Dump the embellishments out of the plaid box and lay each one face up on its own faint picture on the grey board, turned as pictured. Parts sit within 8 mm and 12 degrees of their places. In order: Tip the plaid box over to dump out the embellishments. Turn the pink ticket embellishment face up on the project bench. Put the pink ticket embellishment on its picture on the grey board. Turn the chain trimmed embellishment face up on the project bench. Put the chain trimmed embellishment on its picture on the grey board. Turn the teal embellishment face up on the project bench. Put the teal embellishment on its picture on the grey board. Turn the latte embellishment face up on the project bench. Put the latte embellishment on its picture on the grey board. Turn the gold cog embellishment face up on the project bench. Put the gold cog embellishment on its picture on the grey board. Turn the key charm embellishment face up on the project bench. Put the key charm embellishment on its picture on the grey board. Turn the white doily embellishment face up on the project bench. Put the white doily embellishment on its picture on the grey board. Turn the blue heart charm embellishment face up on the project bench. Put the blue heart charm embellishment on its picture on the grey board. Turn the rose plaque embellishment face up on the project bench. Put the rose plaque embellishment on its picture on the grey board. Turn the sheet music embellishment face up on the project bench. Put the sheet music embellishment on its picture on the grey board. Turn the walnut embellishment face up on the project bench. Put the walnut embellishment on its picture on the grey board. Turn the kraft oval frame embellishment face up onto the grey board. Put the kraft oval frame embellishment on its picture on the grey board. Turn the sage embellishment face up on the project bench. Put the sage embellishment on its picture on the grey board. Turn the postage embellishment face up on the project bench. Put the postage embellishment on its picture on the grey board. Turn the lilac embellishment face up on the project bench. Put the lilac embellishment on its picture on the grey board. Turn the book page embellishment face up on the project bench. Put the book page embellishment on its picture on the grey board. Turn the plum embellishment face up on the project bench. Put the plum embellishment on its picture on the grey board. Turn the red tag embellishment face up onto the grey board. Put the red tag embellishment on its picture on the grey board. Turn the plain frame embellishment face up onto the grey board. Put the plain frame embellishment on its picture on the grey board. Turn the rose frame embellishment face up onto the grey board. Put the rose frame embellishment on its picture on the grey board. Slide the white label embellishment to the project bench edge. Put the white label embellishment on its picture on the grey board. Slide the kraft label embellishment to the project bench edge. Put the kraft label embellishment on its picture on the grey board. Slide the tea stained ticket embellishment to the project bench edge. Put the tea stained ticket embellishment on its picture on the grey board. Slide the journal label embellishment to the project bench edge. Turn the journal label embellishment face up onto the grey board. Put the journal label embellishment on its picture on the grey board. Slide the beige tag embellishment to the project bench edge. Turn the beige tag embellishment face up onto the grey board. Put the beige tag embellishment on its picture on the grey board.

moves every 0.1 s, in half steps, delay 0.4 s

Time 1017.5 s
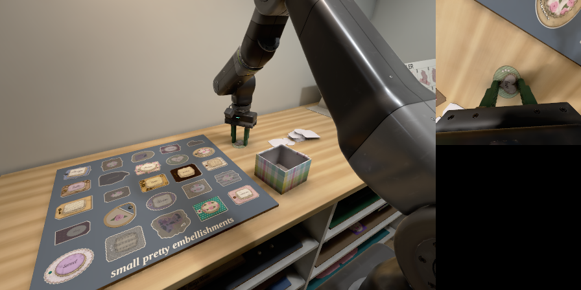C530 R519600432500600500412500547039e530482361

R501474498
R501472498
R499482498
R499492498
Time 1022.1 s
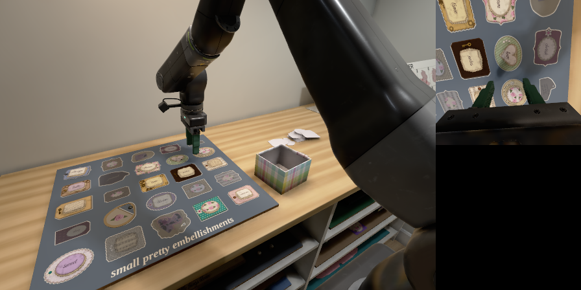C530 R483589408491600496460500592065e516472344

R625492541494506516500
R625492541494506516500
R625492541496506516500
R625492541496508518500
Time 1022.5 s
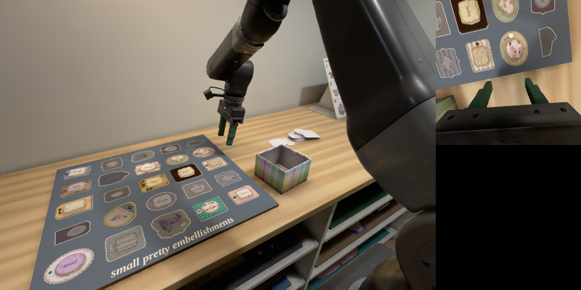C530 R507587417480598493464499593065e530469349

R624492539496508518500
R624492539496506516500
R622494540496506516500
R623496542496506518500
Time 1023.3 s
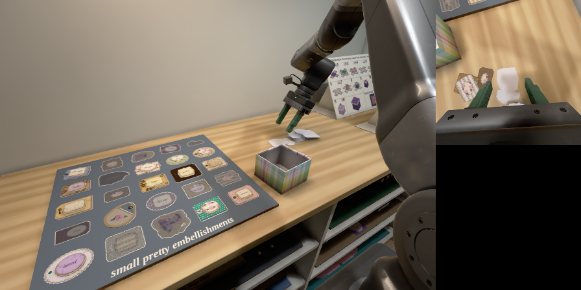C530 R566584437452587489474497597065e572482367

R536526509
R511516503501500502500
hold
hold
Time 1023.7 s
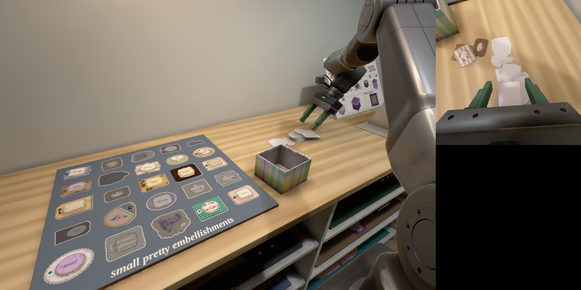C530 R588587444443581489478497598065e586495373

hold
hold
R497498497
hold
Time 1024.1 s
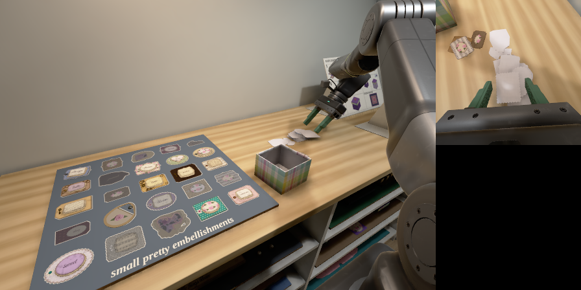C530 R591590445441580489478497598065e590501375

R497496497
hold
R497498497
hold
R499500498
R499508496
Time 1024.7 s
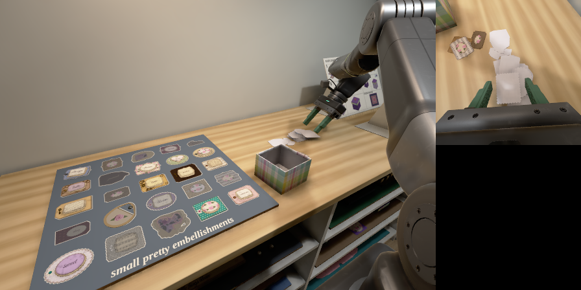C530 R590590445442580489478497598065e589501375

R498520494
R497524497
R498524499
R499516498500500500500
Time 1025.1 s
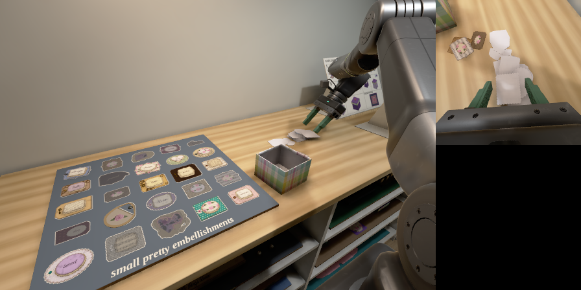C530 R590590445442580489478497598065e589501375

R499508496
hold
hold
hold
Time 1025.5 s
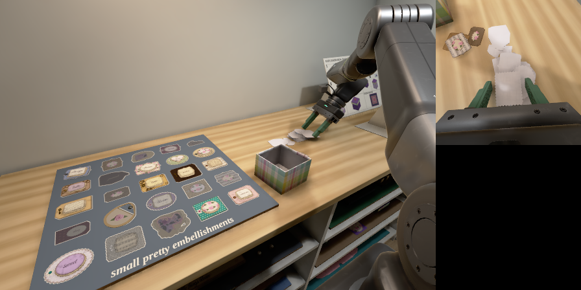C530 R590596445441580489478497598065e589504376

R499498498500500500497
hold
hold
R499500496500500500497
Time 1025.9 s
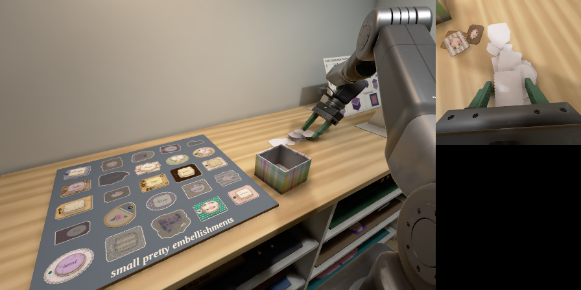C530 R590596445441580489478497598065e590504376

hold
R499500498500500500497
hold
R499498498500500500497
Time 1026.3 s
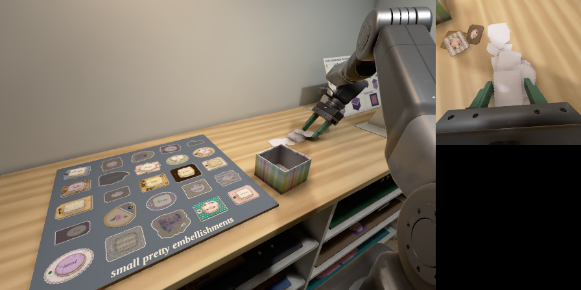C530 R590596445441580489478497598059e590504376

hold
hold
hold
R499488498
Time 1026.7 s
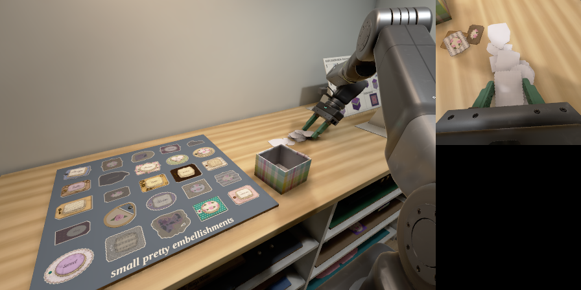C530 R590596445441580489478497598056e590504376

R499478496
R499472496
R499474498
R499484498
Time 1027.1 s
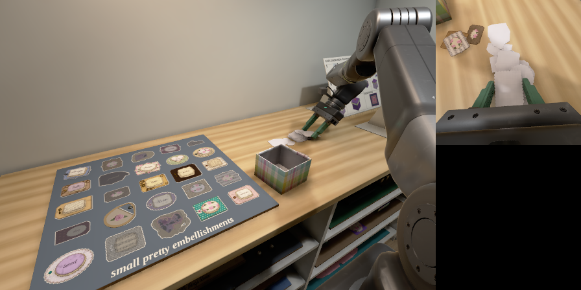C530 R590596445441580489478497598056e590504376

R499494498
hold
hold
R495482495501500496500
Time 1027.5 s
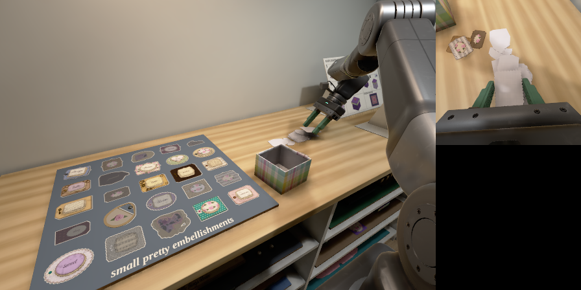C530 R590591445441580489478497598055e589501375

R488466493501498489500
R470458487507490473500
R454460481511486456500
R442466476515484446500
R439478475518482443500
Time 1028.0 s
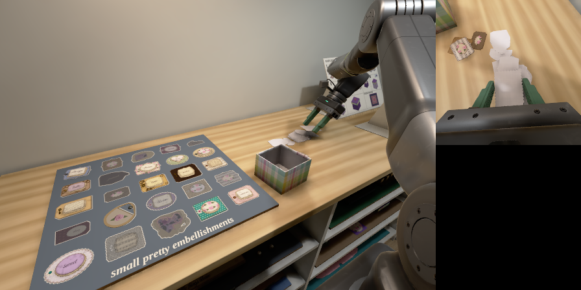C530 R589587444444582489478498597055e587497374

R440488477520482443500
R442492476522482444500
R442494476525482446500
R442494476525482448500
